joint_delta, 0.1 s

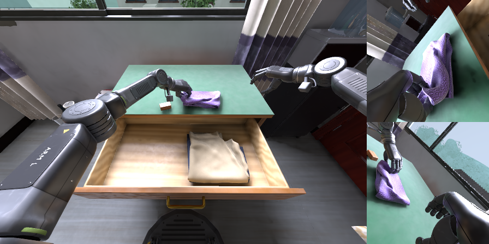R joints 100 58 -88 63 134 -46 -60, 684 -364 289, 35 22 -91, 64 66 40, 54, tips 15 13 124, 21 81 125, 4 81 125, -13 82 121, -27 84 110. L joints 92 8 -87 38 111 -40 -59, 746 -3 178, 33 -7 -94, -33 93 -18, 6, tips 17 -48 116, 21 -68 124, 4 -70 123, -13 -75 121, -28 -78 109. Torso joints 169. Base. Head 0 39. Camera 171 -2 631, 65 0 -76, 0 -100 0

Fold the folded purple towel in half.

R500500500499500499500501t500500500i500500500m500500500r500499500l500500500 L502483501473501488493494t500502503i500509499m500505500r500507500l500508500 B500500500
